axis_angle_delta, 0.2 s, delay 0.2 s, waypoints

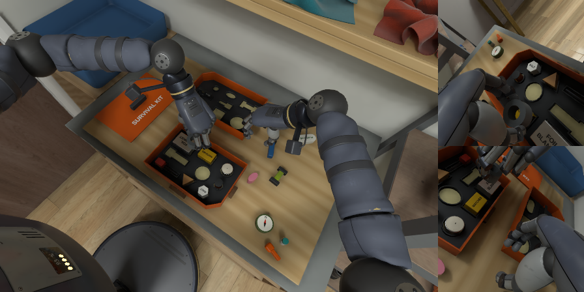R 581 -150 105, 0 -2 -100, -3 100 -2, 39, tips 15 20 125, 24 73 125, 7 74 125, -10 40 66, -21 39 60. L 471 -8 114, 0 0 -100, 32 95 0, 35, tips 15 -20 124, 24 -70 125, 6 -70 125, -10 -41 58, -22 -41 52. Base. Camera 254 -207 642, 40 22 -89, 56 -83 4

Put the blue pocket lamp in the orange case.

right position: 3.5 -3.8 -2.0; rotation: 0.05 0.02 1.00 16.0; gripper: 3.9; thumb: 0.0 0.0 0.0; index: 0.0 0.0 0.0; middle: 0.0 0.0 0.0; ring: 0.0 0.0 0.0; little: 0.0 0.0 0.0
left position: -3.9 -5.1 -2.8; rotation: -0.03 0.02 -1.00 8.1; gripper: 2.0; thumb: 0.1 -0.7 -0.1; index: -0.1 0.5 -0.1; middle: 0.0 0.2 0.0; ring: 0.0 0.0 0.0; little: 0.1 0.0 0.1
base: 0.0 0.0 0.0
